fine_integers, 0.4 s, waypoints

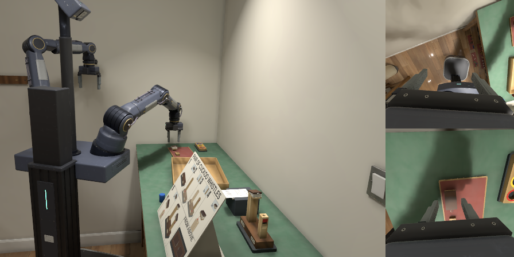R 665 -306 76, 0 0 -100, 48 -88 0, 56. L 417 156 427, 0 0 -100, 0 -100 0, 110. Base. Camera -1294 -867 671, 95 21 -24, 23 -97 4
66466,-30571,7636,30443,7734,-26,5602,41747,15622,42692,-31414,-1,28,11000,0,0,0

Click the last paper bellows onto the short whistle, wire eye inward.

66497,-30836,4017,30419,7870,97,5602,41737,15625,42695,-31412,-1,30,11000,1,3,-1
